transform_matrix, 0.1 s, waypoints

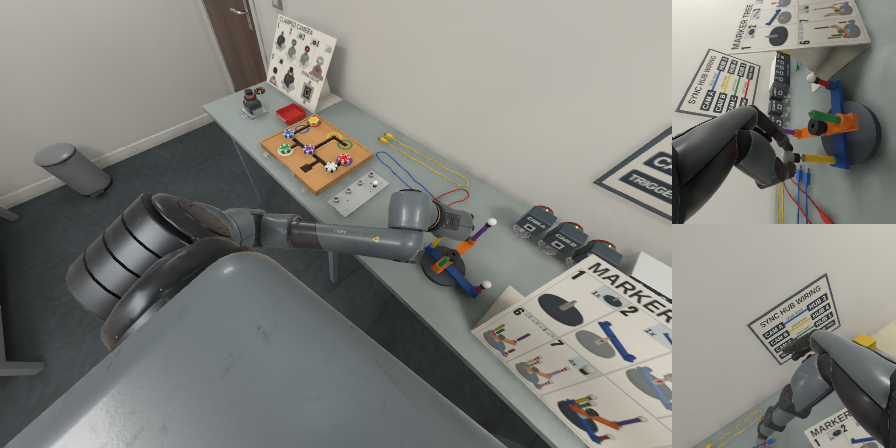R 494 -276 500, 59 67 -45, 70 -70 -12, 96, tips 17 -13 122, 29 106 123, 6 107 125, -18 107 121. L 516 -3 134, 55 8 -83, -34 93 -14, 6, tips 16 -29 123, 24 -58 125, 6 -45 64, -14 -43 57. Base. Head 37 57. Camera 105 42 632, 43 33 -84, 61 -79 0
right matrix: 0.399 0.700 0.592 0.494 0.245 -0.704 0.666 -0.276 0.883 -0.121 -0.453 0.500; gripper: 0.096; thumb: 0.017 -0.013 0.122; index: 0.029 0.106 0.123; middle: 0.006 0.107 0.125; ring: -0.018 0.107 0.121
left matrix: -0.762 -0.344 0.549 0.516 -0.362 0.929 0.079 -0.003 -0.537 -0.139 -0.832 0.134; gripper: 0.006; thumb: 0.016 -0.029 0.123; index: 0.024 -0.058 0.125; middle: 0.006 -0.045 0.064; ring: -0.014 -0.043 0.057
base: 0.000 0.000 0.000
head: 0.654 1.002

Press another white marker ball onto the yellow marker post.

right matrix: 0.399 0.700 0.593 0.494 0.245 -0.704 0.666 -0.276 0.883 -0.121 -0.453 0.501
left matrix: -0.758 -0.343 0.555 0.516 -0.360 0.929 0.082 -0.003 -0.544 -0.137 -0.827 0.131; gripper: 0.000; thumb: 0.018 -0.040 0.120; index: 0.023 -0.047 0.121; middle: 0.006 -0.044 0.064; ring: -0.013 -0.043 0.057
head: 0.645 0.997
